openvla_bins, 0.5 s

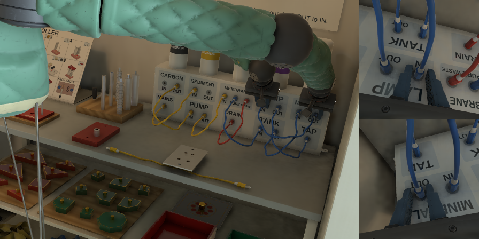R 474 -17 1620, 16 51 84, -92 -23 31, 23. L 303 -58 1679, 16 52 84, -92 -22 32, 23. Base. Camera 1535, 9 -93 -37

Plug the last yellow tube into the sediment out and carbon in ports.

118 117 100 127 142 133 54 110 114 106 131 119 123 54 128 128 128
